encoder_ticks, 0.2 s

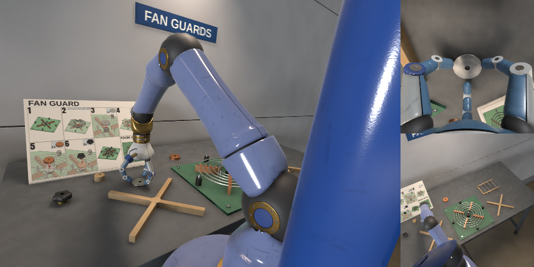R joints -13 43 -16 87 14 52 -22, 583 27 14, -1 0 -100, 97 26 -1, 56, tips 0 -36 138, 31 18 138, -31 18 138. Torso joints 515. Base. Camera -93 288 395, 77 -59 -25, -59 -80 10
1896,2536,1871,3039,2202,2645,1803,56,0,-36,138,31,18,138,-31,18,138,515,0,0,2048

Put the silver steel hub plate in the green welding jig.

1896,2537,1871,3039,2202,2643,1803,58,0,-36,137,32,19,138,-32,19,138,515,0,0,2048
